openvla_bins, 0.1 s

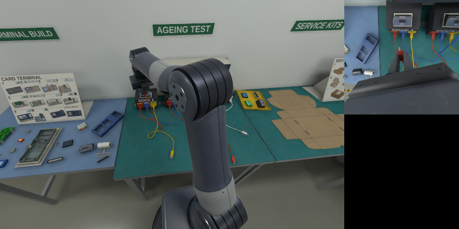R -149 -119 693, -14 41 90, 91 -31 28, 13. Base. Head -6 47. Camera 654, 0 -68 -73

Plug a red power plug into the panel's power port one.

126 118 138 129 140 141 0 128 128 128 128 128
